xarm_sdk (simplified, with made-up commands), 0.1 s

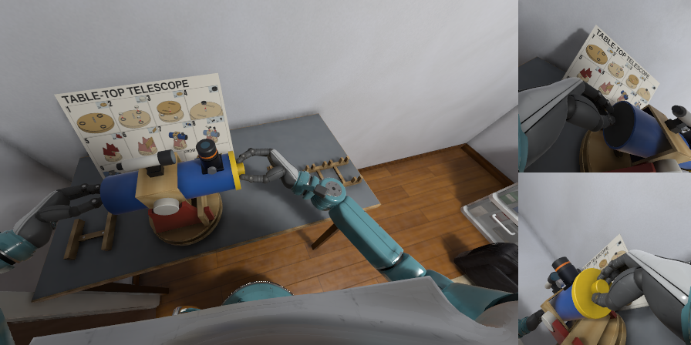R 438 -3 170, -10 99 0, 96 10 26, 24, tips 15 27 124, 24 66 125, 7 67 125. L 406 317 168, 31 -93 -21, -92 -35 17, 4, tips 15 -37 125, 24 -56 125, 6 -56 126. Base. Camera 171 -9 549, 55 -7 -83, -13 -99 0
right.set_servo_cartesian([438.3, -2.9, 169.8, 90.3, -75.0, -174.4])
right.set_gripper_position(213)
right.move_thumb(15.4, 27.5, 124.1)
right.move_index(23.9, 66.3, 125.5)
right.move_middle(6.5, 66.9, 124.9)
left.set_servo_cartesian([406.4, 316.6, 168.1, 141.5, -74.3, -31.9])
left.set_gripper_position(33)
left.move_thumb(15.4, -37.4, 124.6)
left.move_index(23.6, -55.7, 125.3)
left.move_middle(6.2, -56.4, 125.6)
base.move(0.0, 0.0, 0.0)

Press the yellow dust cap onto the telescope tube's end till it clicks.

right.set_servo_cartesian([440.0, -3.2, 169.9, 90.3, -75.0, -174.0])
right.set_gripper_position(81)
right.move_thumb(17.6, 51.5, 116.1)
right.move_index(21.8, 53.7, 121.6)
right.move_middle(6.4, 55.7, 120.7)
left.set_gripper_position(29)
left.move_thumb(15.3, -37.4, 124.8)
left.move_index(23.6, -56.0, 125.9)
left.move_middle(6.1, -56.4, 125.6)
